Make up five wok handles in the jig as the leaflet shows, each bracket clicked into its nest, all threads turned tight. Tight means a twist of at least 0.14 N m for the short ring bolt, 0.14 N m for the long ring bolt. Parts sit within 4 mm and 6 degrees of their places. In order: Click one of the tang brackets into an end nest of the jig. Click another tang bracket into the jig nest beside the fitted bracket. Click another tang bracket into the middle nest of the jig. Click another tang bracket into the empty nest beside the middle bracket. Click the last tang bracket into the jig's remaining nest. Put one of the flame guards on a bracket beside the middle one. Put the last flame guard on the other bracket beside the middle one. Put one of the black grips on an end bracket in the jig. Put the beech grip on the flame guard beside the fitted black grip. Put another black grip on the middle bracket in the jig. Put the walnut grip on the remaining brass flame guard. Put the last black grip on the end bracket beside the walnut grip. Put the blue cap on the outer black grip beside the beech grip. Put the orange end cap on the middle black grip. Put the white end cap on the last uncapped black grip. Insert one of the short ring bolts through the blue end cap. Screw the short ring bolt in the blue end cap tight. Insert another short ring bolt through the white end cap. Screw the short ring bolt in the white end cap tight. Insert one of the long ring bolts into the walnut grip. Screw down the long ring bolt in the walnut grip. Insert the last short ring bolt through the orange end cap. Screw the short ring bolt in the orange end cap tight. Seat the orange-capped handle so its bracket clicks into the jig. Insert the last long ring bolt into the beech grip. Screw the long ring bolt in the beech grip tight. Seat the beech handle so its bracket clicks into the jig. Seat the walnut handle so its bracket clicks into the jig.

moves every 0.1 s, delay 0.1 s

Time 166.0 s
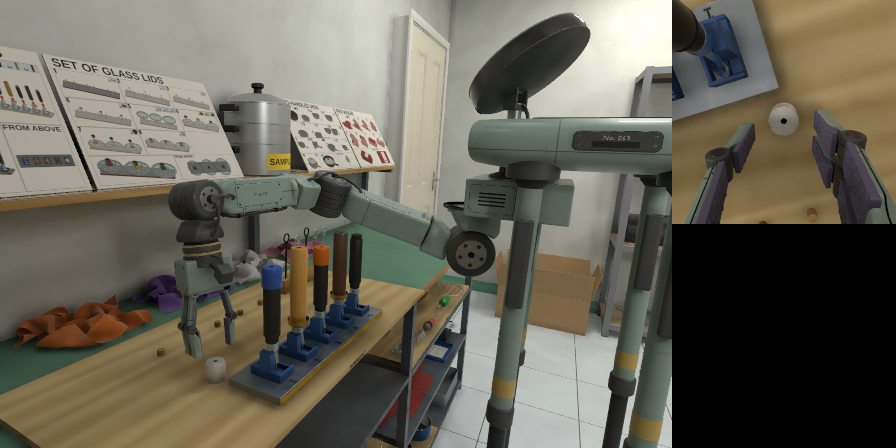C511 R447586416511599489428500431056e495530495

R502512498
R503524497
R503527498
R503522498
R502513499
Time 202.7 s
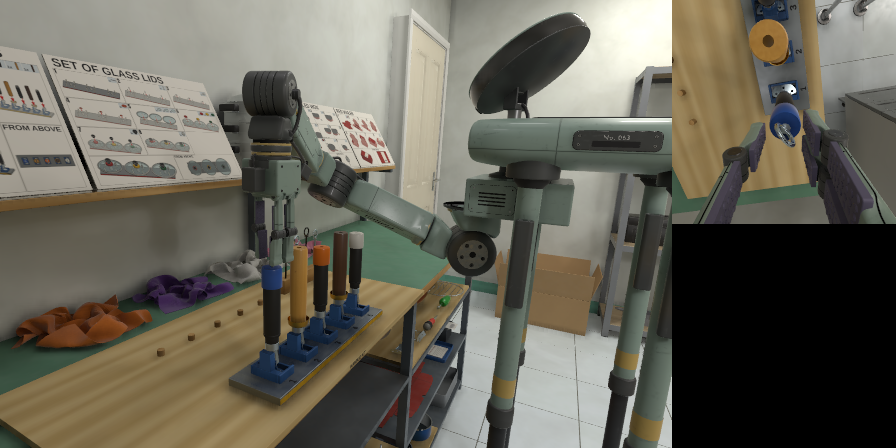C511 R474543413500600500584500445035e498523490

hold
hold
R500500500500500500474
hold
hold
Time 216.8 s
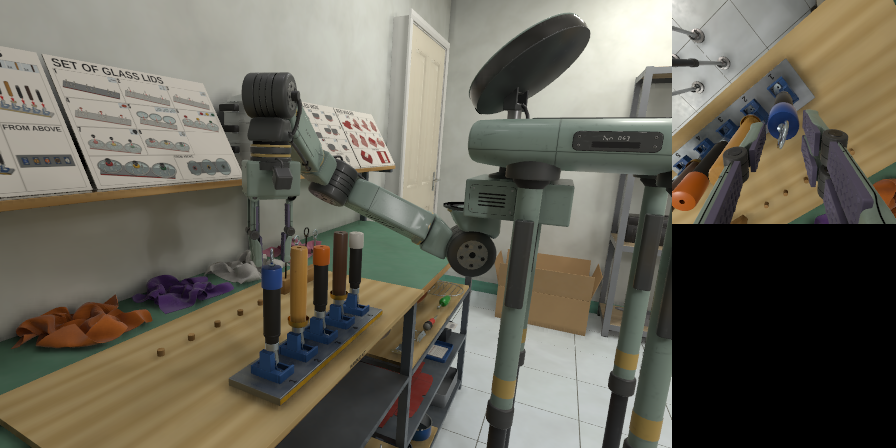C511 R474544413500600500412500453035e498522491

R500500500500445500500e501498501
R500500500500445500500
R500500500500444500500e500499500
R500500500500446500500
R500500500500445500500e500501500
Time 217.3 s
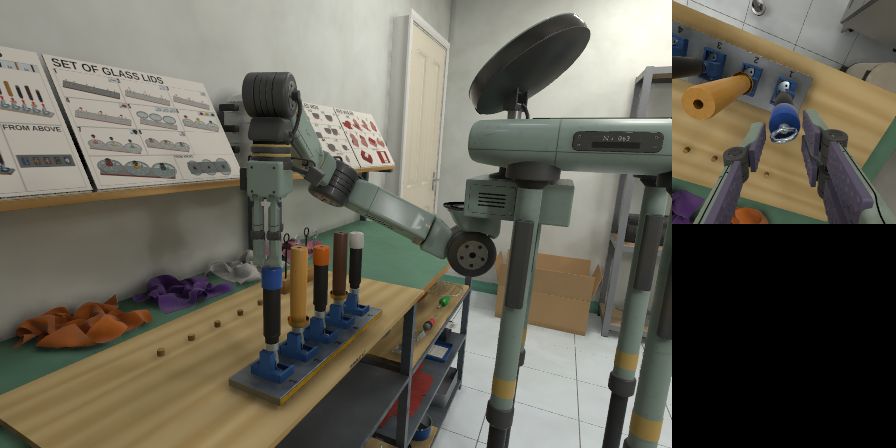C511 R474544413500600500496500400035e498522491

R500501500500445500500e502497501
R500500500500445500500
R500499500500449500500
R499500500500468500500
hold
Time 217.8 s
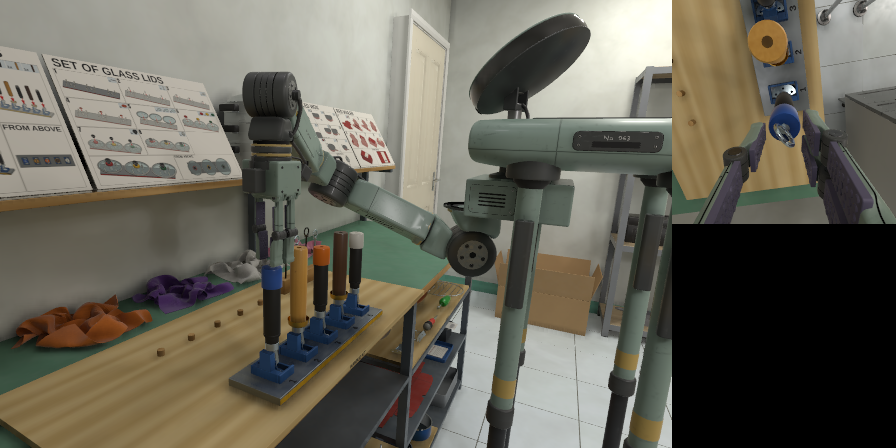C511 R474544413500600500584500445035e498523490

hold
R501500500500500500500
R500500500500500500474
hold
hold
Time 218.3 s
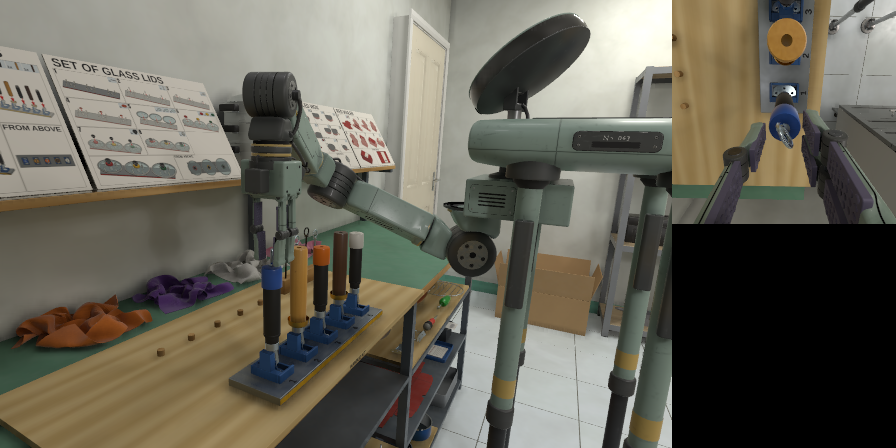C511 R474544413500600500588500453031e497524490

hold
hold
R500500500
R500500500500503500500
R500500500500521500500
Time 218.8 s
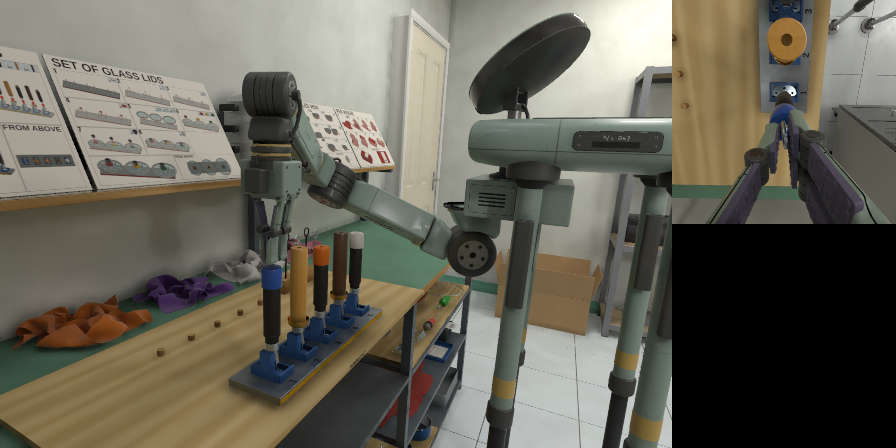C511 R474544413500600500588500453008e497524490

R500500500500541500500
R500500500500550500500
R500500500500552500500
R499500501500552500500
R500500500500551500500
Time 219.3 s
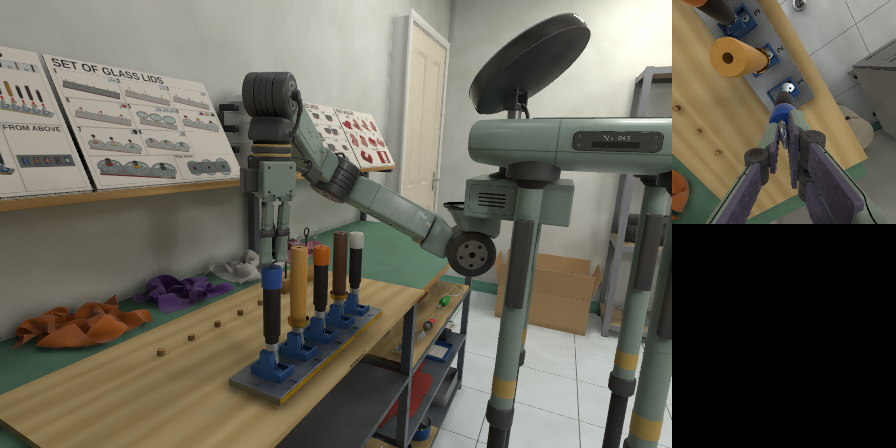C511 R474544413500600500536500407008e499520491

R500500500500551500500
R500500500500552500500
R500500501500551500500
R500500500500551500500e503494502
R500500500500551500500
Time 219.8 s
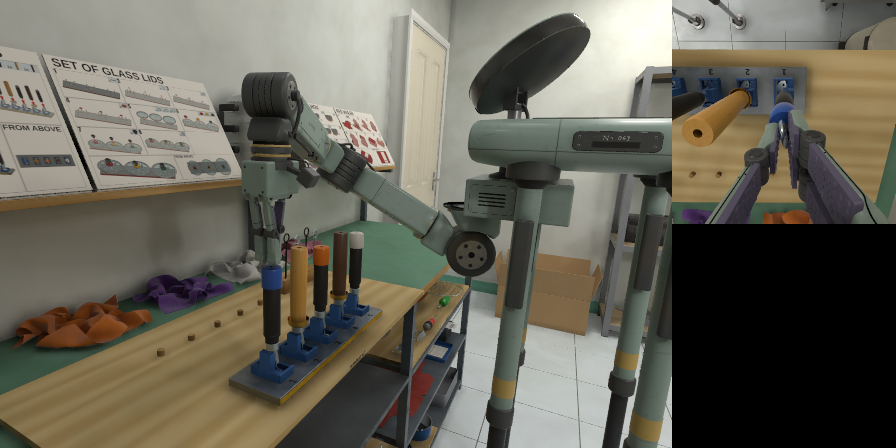C511 R474544413500600500443500418008e503513493

R500500500500552500500e499502500
R500500500500552500500
R500500500500552500500e499502500
R500500500500551501500e499502501
R500501500500551500500
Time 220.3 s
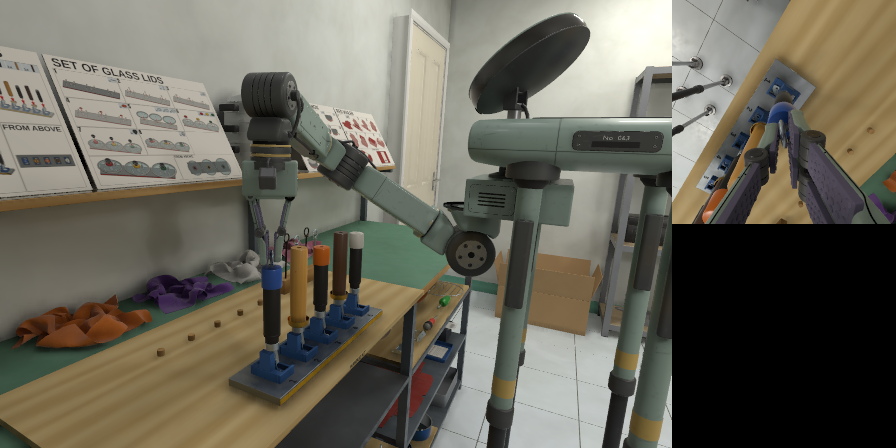C511 R474544413500600500400500501008e503513493

R500500500500552500500e500500500
R500500500500552500500
R499501500500551500500e499502500
R499500500500551500500e499501500
R500500500500552500500e498504500
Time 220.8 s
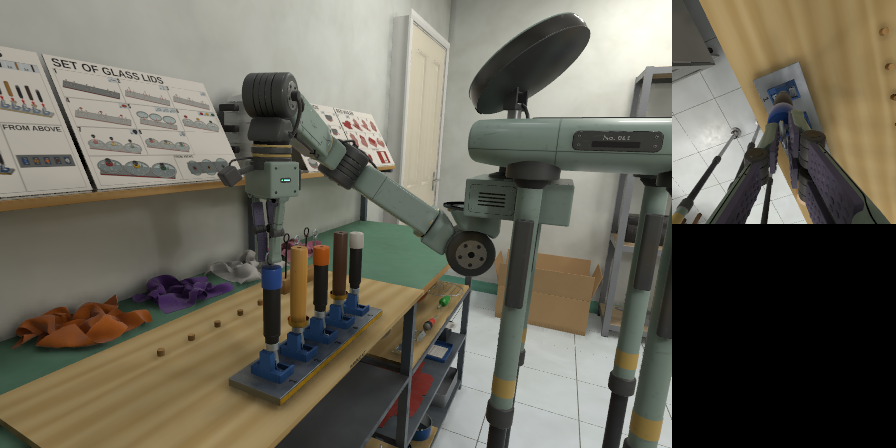C511 R474544413500600500444500583008e503513493

R500500500500552500500
R500500500500551500500e500500500
R500499500500552500500e499501500
R500501500500552500500e501499500
R500500500500551500500e500500500
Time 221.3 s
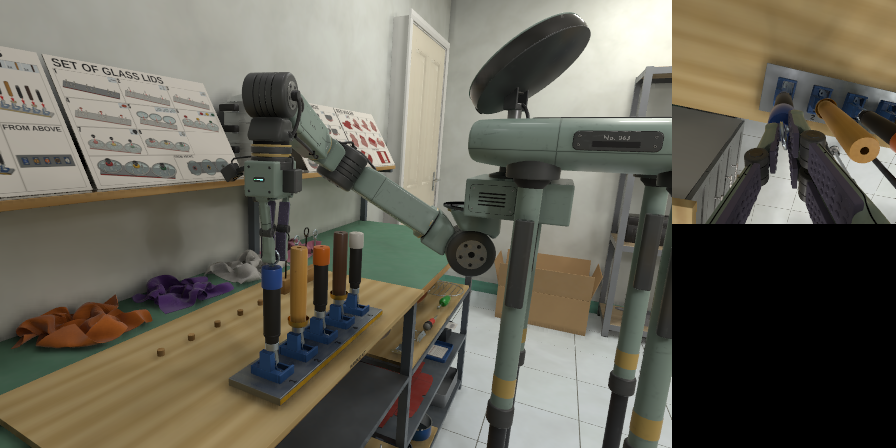C511 R474544413500600500538500592008e503513493

R500500500500551500500
R500500500500551500500
R500500500500551500500e503496500
R500500500500548500500e499502499
R499500500500529499500
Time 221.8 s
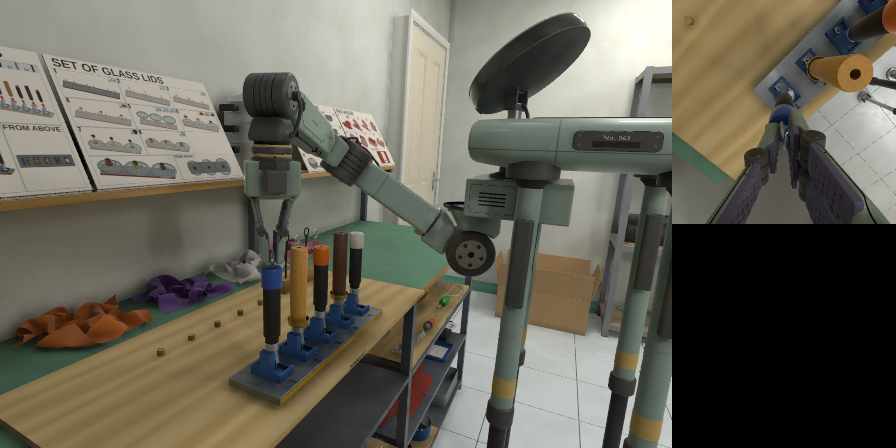C511 R474544413500600500599500512008e504511494

R500500500500511500500
R500500500
hold
R500500500500498500527
R500500500500492500500
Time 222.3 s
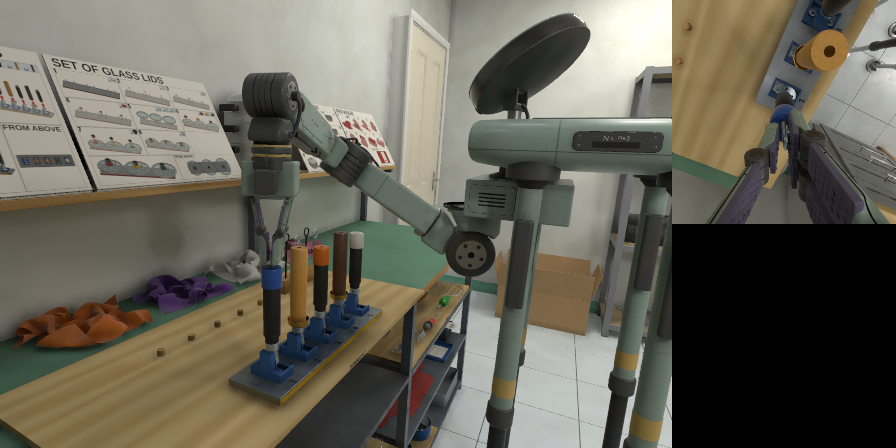C511 R474544413500600500600500494008e505510494

R500500500500484500500
R500500500500474500500
R500500500500465500500
R500500500500455500500
R500501500500448500500
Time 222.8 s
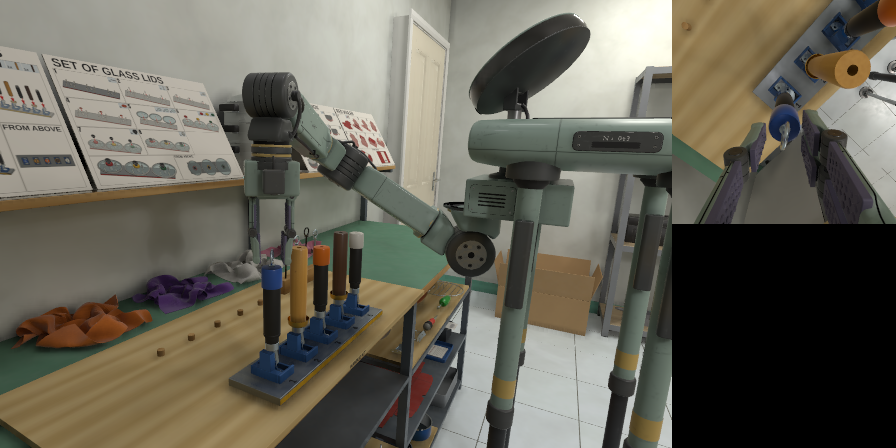C511 R474544413500600500595500532035e503513493

R500500500500445500500e491515496
R500500499500445500500
R500500500500445500500
R500500500500444500500
R500500500500445500500
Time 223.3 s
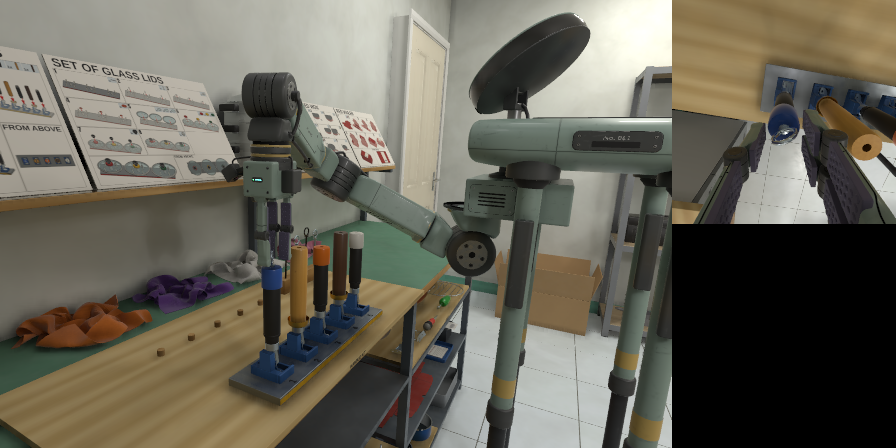C511 R474544413500600500523500597035e499520492

R500501500500445501500e499501499
R500500500500445501500
R501499500500446500500e500499499
R500500500500445500500e501498500
R500500500500446500500
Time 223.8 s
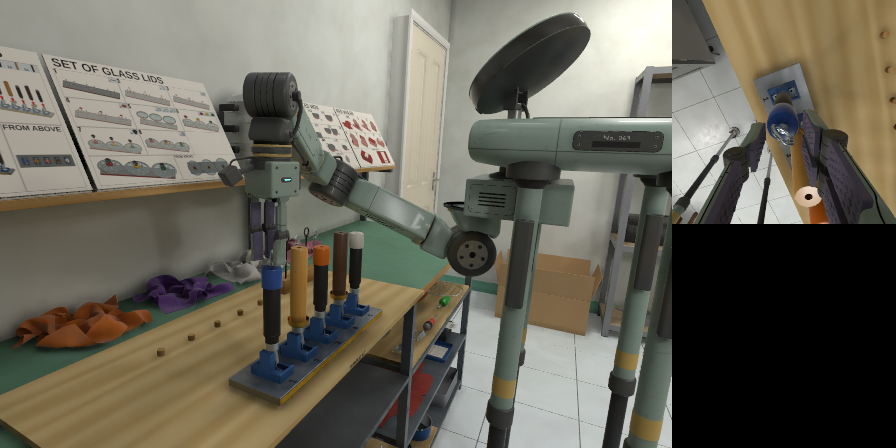C511 R474544413500600500421500561035e498522491

R500500500500445500500e501498501
R500501500500444500500
R500500500500445500500e499502499
R500500500500446500500e501498500
R500500500500446500500
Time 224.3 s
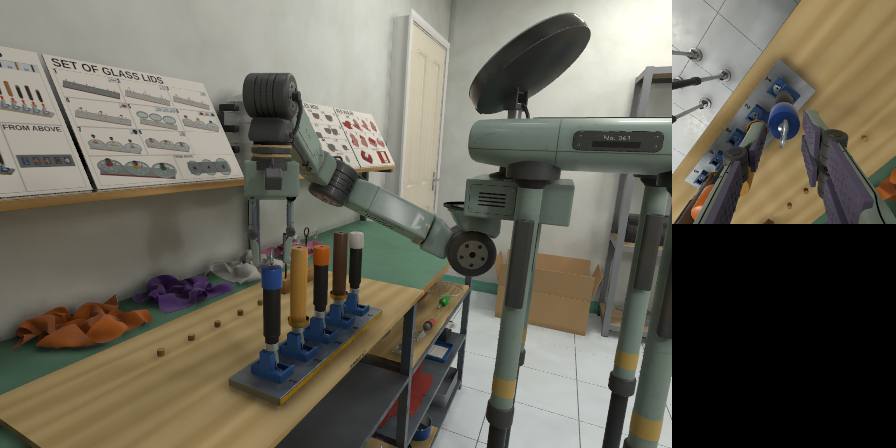C511 R474544413500600500404500472035e498522491

R500500500500446500500e500499500
R500500500500446500500e501497501
R500500500500444500500
R500500500500445500500e501499500
R500500500500445500500
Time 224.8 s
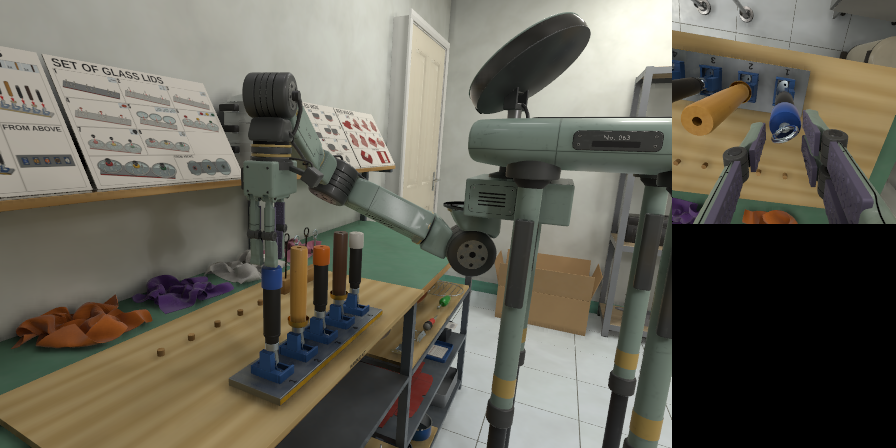C511 R474544413500600500475500403035e498522491

R500499500500445500500e500501500
R500500499500445500500e501497501
R500500500500445500500
R500500500500449500500
R500501500500468500500
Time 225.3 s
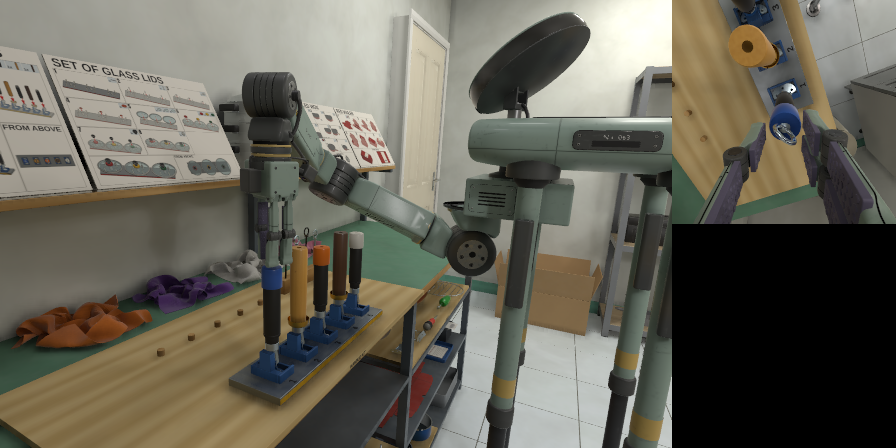C511 R474544413500600500571500430035e498522491

R500501500500488500500
hold
hold
R500500500500501500474
hold
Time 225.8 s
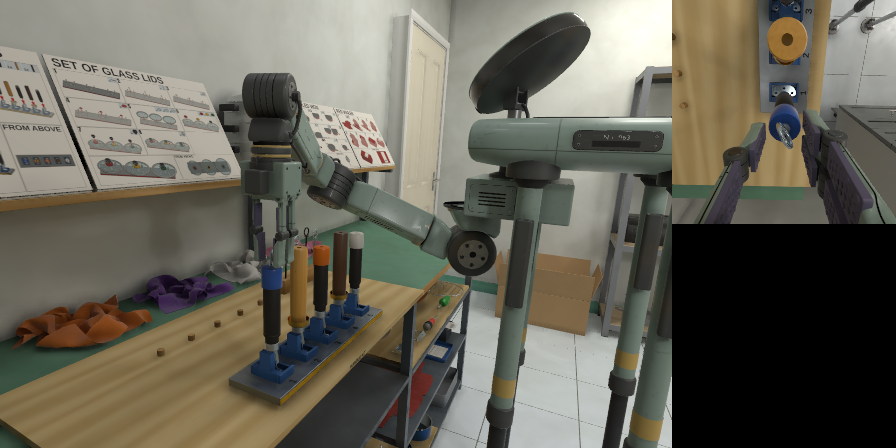C511 R474544413500600500588500453035e497524490

hold
hold
hold
hold
R499500500500503500500
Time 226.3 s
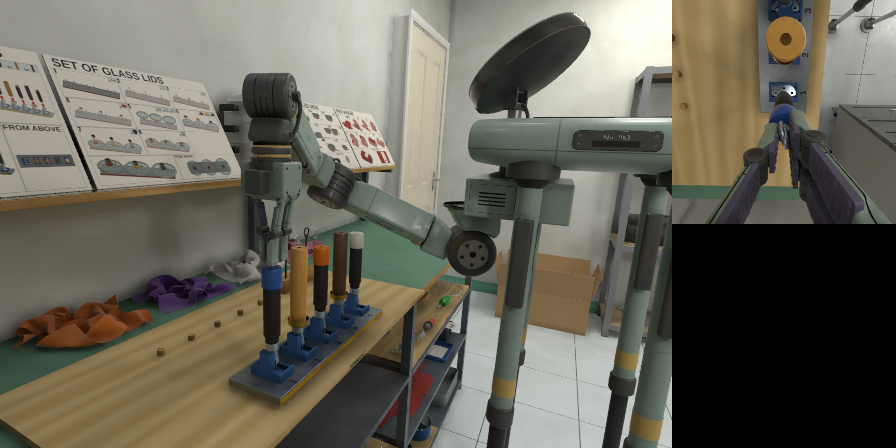C511 R474544413500600500588500453008e497524490

R500500500500521500500
R500500500500541500500
R500500501500549500500
R500500501500551500500
R500500500500551500500
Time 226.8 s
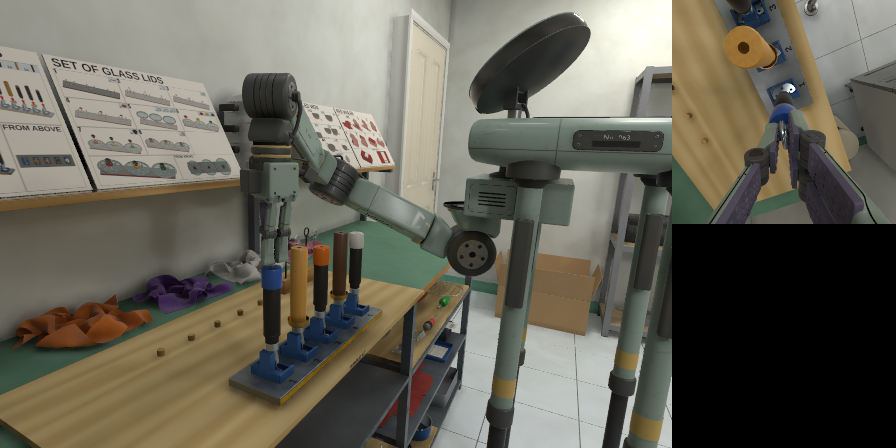C511 R474544413500600500554500416008e498521491

R499500500500552500500
R499500500500551500500
R500500500500551500500e509485503
R500500501500552500500
R500499500500552500500e503496501
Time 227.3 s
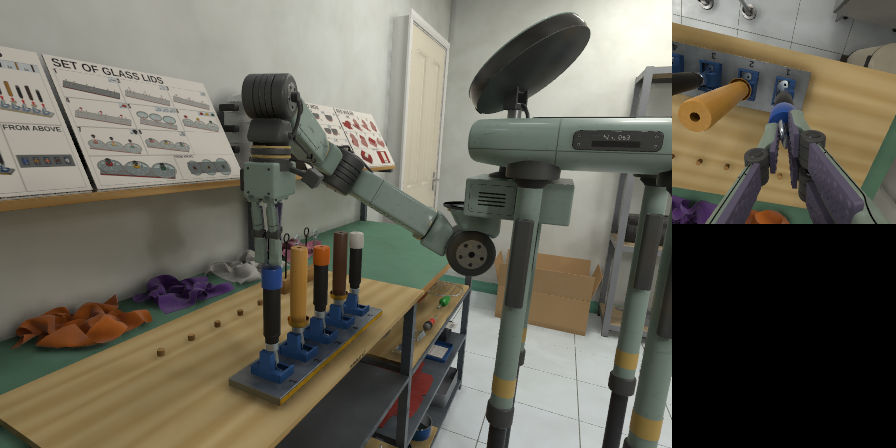C511 R474545413500600500461500408008e502514493

R500499500500551500500
R500501500500551500500e500500501
R500500500500550500500e499502501
R500500500500551500500e498503500
R500500500500551500500e499502500
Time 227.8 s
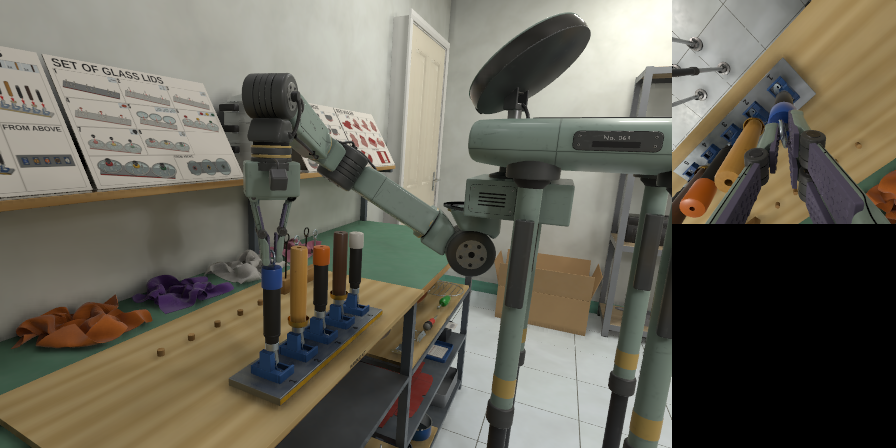C511 R474544413500600500402500481008e503513493

R500501499500552500500e501499501
R500501499500550500500e500501500
R500500500500551500500
R499500500500551500500e499502501
R500500500500552500500
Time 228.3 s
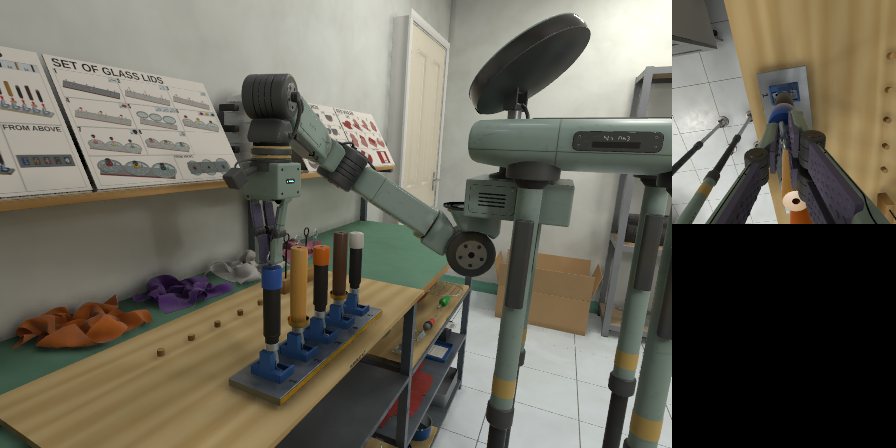C511 R474545413500600500428500569008e503513493

R500501500500551500500e500500500
R500500501500551500500e499501500
R500500500500551500500e498503499
R500500500500551500500e499501499
R500500500500551500500e501498500
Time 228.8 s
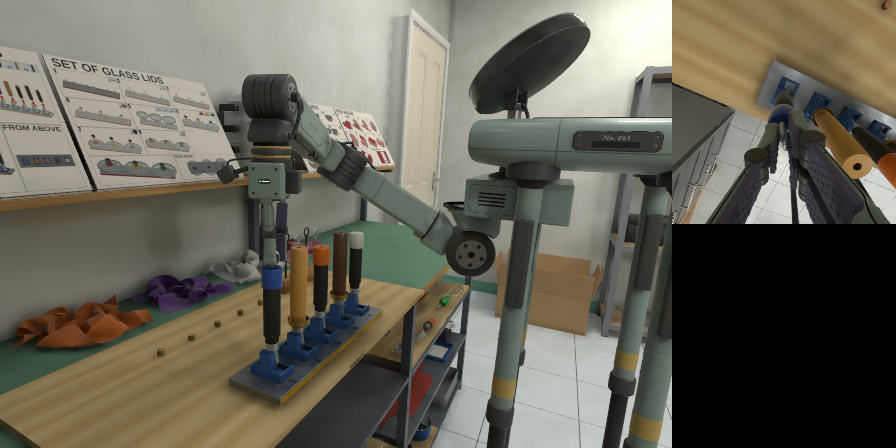C511 R474545413500600500517500598008e503513493

R500500500500549500500e500499499
R500500500500544500500
R500500500500536500500e502496500
R500500500500526500500
R500500500500518500500
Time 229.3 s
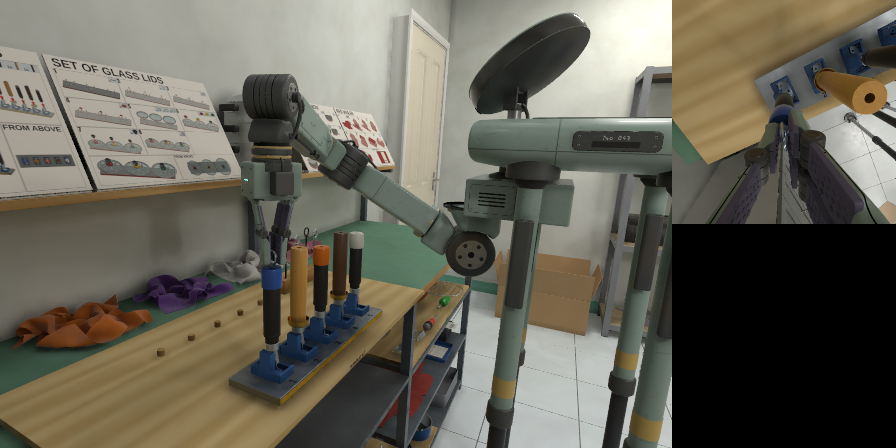C511 R474545413500600500586500551008e504512494

R500500500500509500500
hold
hold
R499500500500508500500
R499500500500515500500
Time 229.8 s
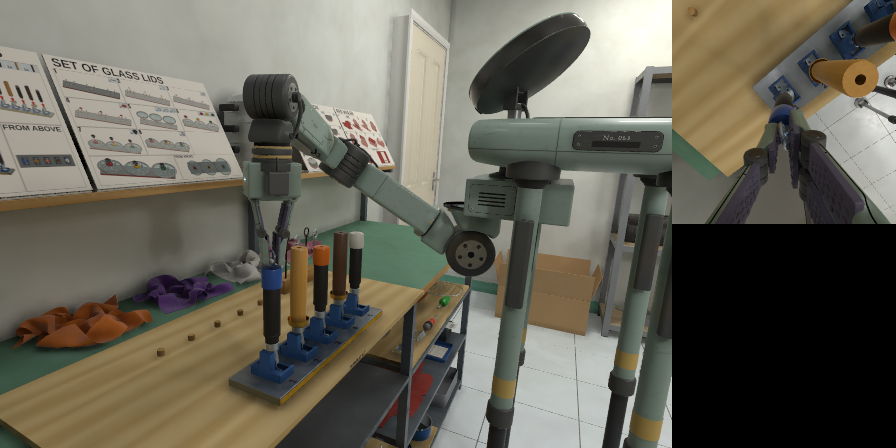C511 R474545413500600500593500537009e504511494

R500500500500511500500
hold
hold
R499500500500492500505
R499500500500483500500
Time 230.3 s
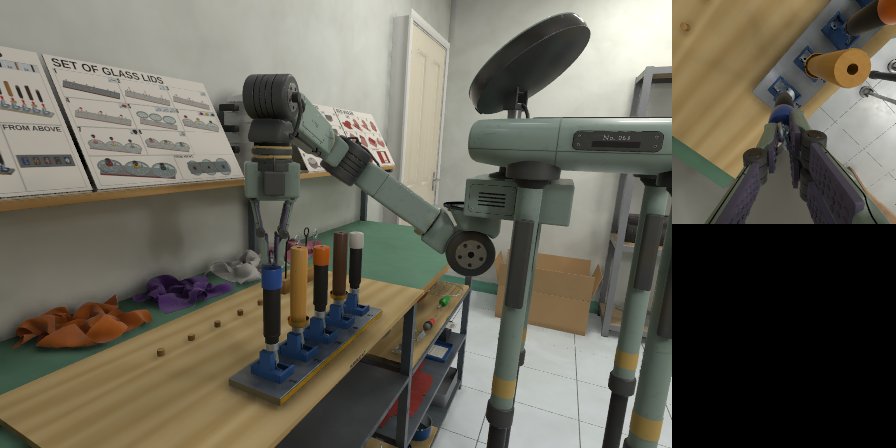C511 R474545413500600500597500523009e505510494

R500501500500478500500
R501501500500477500500
R500500500500485500500
hold
R500500500
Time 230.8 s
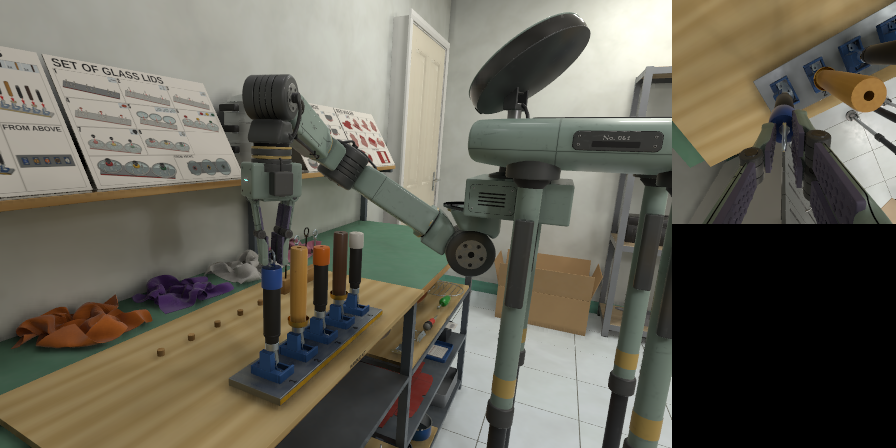C511 R474545413500600500584500555015e503512494

hold
hold
R500502500
R500504500
R500507500
R500509500
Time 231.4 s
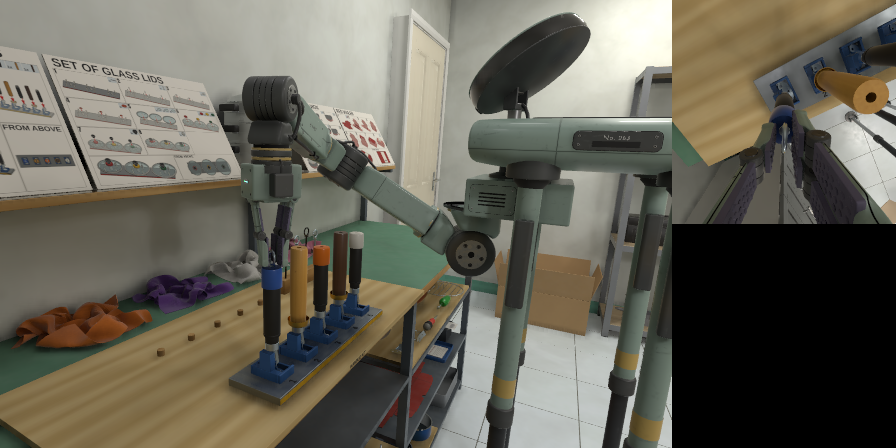C511 R474546413500600500583500555015e503513494

R500510500
R499514500
R499515500
hold
hold
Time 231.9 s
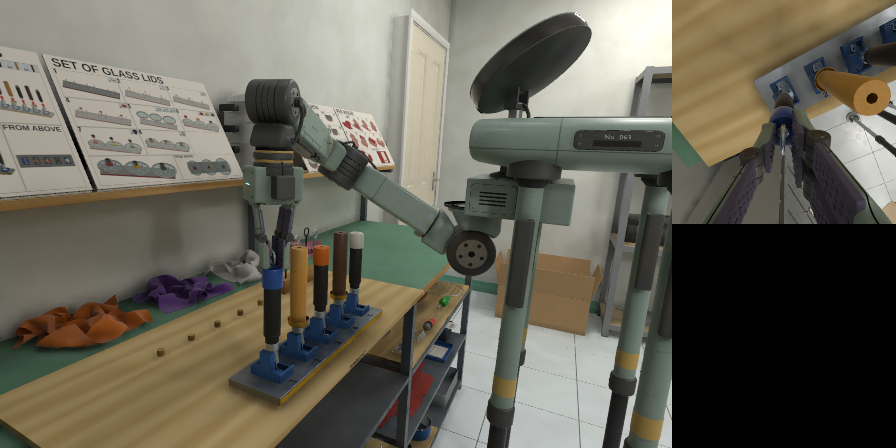C511 R474546413499600499584501555015e503513495

R498505499501500499495
R498496499
R500494500500500499495
hold
hold
